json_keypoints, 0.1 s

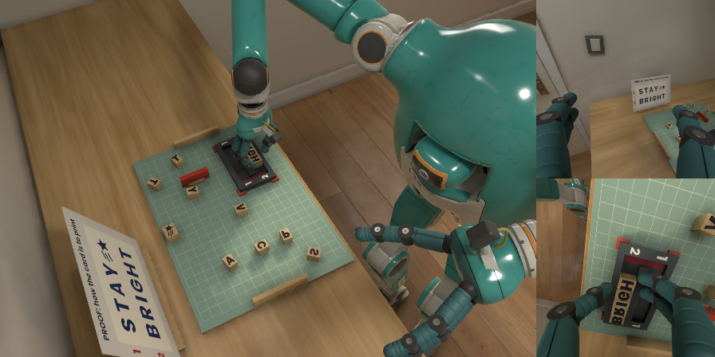R 324 -355 58, -1 -4 -100, 100 3 -1, 36, tips 0 -27 145, 12 24 146, -12 27 147. L 519 135 382, 77 -54 -35, -58 -82 0, 126, tips 0 75 145, 12 -74 147, -12 -74 147. Base. Camera 759 251 904, -38 -49 -78, -75 66 -5
{"right": {"points": [324.8, -350.3, 177.4, 296.4, -355.4, 57.7, 351.8, -353.9, 57.3], "thumb": [0.0, -26.8, 145.5], "index": [11.5, 24.5, 146.4], "middle": [-11.5, 27.2, 146.7]}, "left": {"points": [427.1, 200.2, 423.9, 477.1, 75.6, 382.3, 561.2, 195.0, 382.4], "thumb": [0.0, 75.2, 145.4], "index": [11.5, -74.1, 146.5], "middle": [-11.5, -74.1, 146.5]}, "base": [0.0, 0.0, 0.000]}

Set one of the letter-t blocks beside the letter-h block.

{"right": {"points": [329.5, -355.4, 190.4, 299.2, -359.1, 70.7, 358.0, -360.1, 70.3], "thumb": [0.0, -28.6, 145.4], "index": [11.5, 26.3, 146.3], "middle": [-11.5, 27.8, 146.7]}}
